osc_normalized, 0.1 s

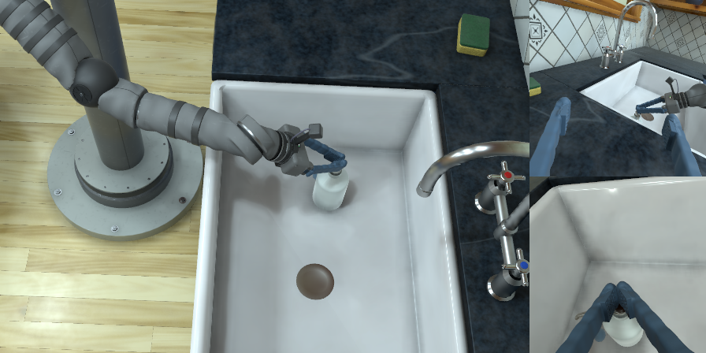R 739 138 170, 43 69 -58, 85 -52 1, 0. L 461 372 390, 92 -32 -22, -32 -95 4, 124. Camera 1127 -540 1423, -33 37 -87, 69 72 5

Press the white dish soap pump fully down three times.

[0.004, 0.006, 0.067, 0.000, 0.000, 0.000, 1.00, 0.000, 0.000, 0.000, 0.000, 0.000, 0.000, -1.00]
